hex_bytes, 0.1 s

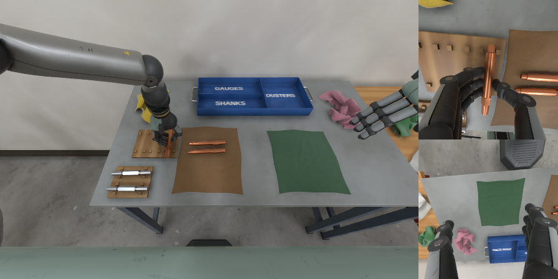R 444 337 278, 0 100 0, -100 0 0, 126, tips 0 -75 145, 23 74 147, 0 74 147, -23 74 147. L -159 575 414, 0 100 0, 100 0 1, 12, tips 0 14 143, 23 -15 146, 0 -15 146, -23 -15 146. Base. Head 0 54. Camera 625, 0 81 58, 100 0 0

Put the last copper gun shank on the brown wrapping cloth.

8008008008008008000008008008008008008008008008008008008007FE7FE7CB800800800FFF800800800800800800800800800800800800800800800800800
